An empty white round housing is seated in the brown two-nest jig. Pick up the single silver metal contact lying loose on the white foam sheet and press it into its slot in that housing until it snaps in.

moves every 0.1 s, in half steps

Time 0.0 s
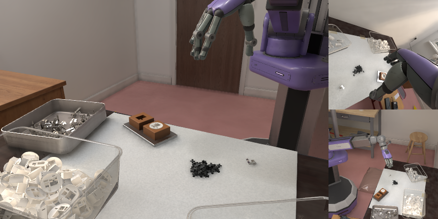C525 R531527381500600500406500467093t515490622i521603619m504605623r487605619l472601598e567485415

R501498503
Rm500499500
Ri498500500m500485501r500493502l500498501
R499498502i496500500m500461494r500464501l501481507
Ri495500500m501443477r501442485l504457503
Rm502450466r503440464l509440482
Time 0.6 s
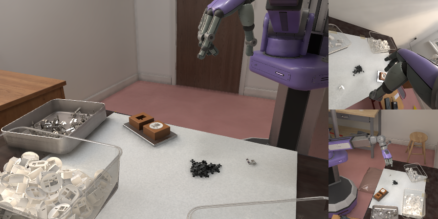C525 R531527381500600500406500467080t515490622i518603619m504566617r487569620l473581605e567485415

Rm502471471r504463462l509453467
Rr503485473l507475471
Rm501497494r501498490l502495487
Rr500498494l502498494
R504504500500506500500t500504500i499497501
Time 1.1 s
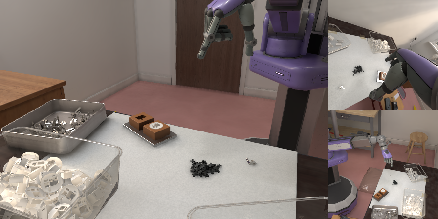C525 R531527381500600500406500467065t515490622i516603619m507537587r491532580l481533572e567485415

R508514497500514500500t500508500i499494502
R513528494500522500500t500510500i500491503
R516540491500530500500t500510499i500490502r500500499
R521548491500536500500t500510496i500490497
R521548489500538500500t500511489i500490491
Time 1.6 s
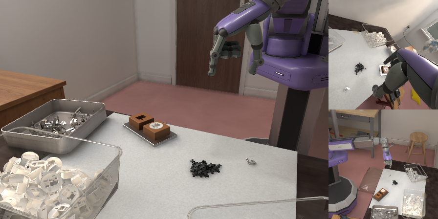C525 R535537379500600500400500492042t515506620i515588620m507537587r491531578l482532571e572492408

R521548489500538500500t500510487i500490486
R522548487500536500500t501509489i501490487
R521548489500538500500t501509493i501490492
R521548489500538500500t502510495i502490497
R519548488500538500500t501510497i501494499
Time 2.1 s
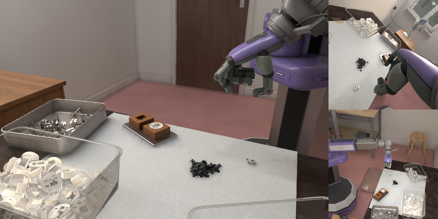C525 R541551375500600500404500526018t517522605i517572606m507536587r491531578l482532571e577503397

R520550486500538500500i501495500
R522548487500536500500i500495500
R521548489501536498500i500496500
R521546489501536498500t500501500
R519544488500536500500t500502500
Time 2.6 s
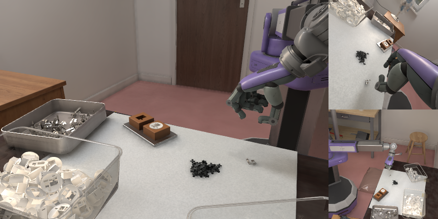C525 R546563372500600500416500554010t517527604i518567605m507536587r491531578l482532571e579514384

R516538491500530500500t500504498i501493497m500499498r500500498l501500499
R511528493501522498500t501500500i500499500m500500499r500500499l501500500
R507514498501512498500t501500500
R502504501t500499501
Rm500500501
Ri500501500
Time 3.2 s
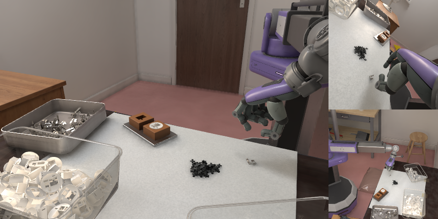C525 R548569370500600500426500568008t517529604i518566605m507536587r491531578l482532570e579520378

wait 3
R499496502
hold
hold
R501498503
hold
Re500500500
R499500502e500500500
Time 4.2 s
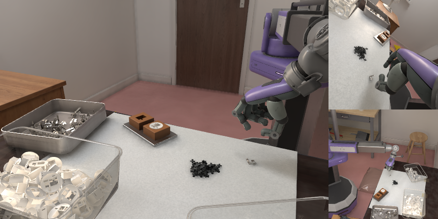C525 R548569370500600500426500568008t517529604i518566605m507536587r491531578l482532570e579520378

Re500498500
Re501498498
Re501496498
Re501496498
Re501494498
